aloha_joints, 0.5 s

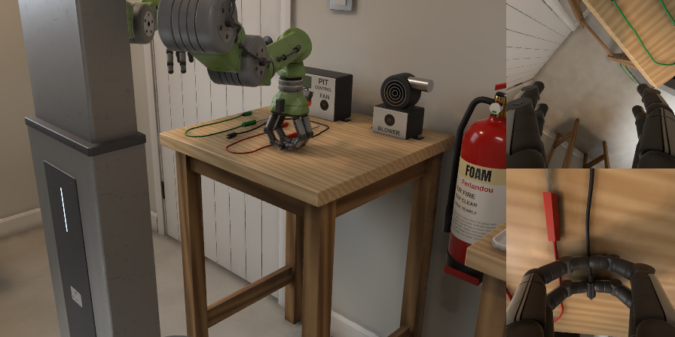R joints -24 -37 84 45 142 116 -114, 398 -52 -2, -3 0 -100, 17 -98 0, 0, tips 18 -6 129, 18 5 129, -18 11 128, -18 -11 128. L joints 34 -30 94 52 63 -150 73, 405 406 154, 5 0 -100, -71 -70 -4, 126, tips 18 74 147, 18 -74 147, -18 -74 147, -18 74 147. Torso joints 756. Base. Camera -568 -978 454, 63 69 -36, 74 -68 -1
[0.591, -0.520, 1.637, 0.906, 1.107, -2.611, 1.275, 1.00, 0.018, 0.074, 0.147, 0.018, -0.074, 0.147, -0.018, -0.074, 0.147, -0.018, 0.074, 0.147, -0.423, -0.643, 1.472, 0.791, 2.479, 2.019, -1.993, 0.00, 0.018, -0.006, 0.129, 0.018, 0.005, 0.129, -0.018, 0.011, 0.128, -0.018, -0.011, 0.128, 0.756, 0.000, 0.000, 0.000]

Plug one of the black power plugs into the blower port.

[0.591, -0.521, 1.652, 0.896, 1.115, -2.621, 1.284, 1.00, 0.018, 0.074, 0.147, 0.018, -0.074, 0.147, -0.018, -0.074, 0.147, -0.018, 0.074, 0.147, -0.396, -0.706, 1.524, 0.933, 2.406, 2.133, -1.876, 0.00, 0.018, 0.016, 0.109, 0.018, -0.028, 0.096, -0.018, -0.022, 0.100, -0.018, 0.022, 0.100, 0.753, 0.000, 0.000, 0.000]
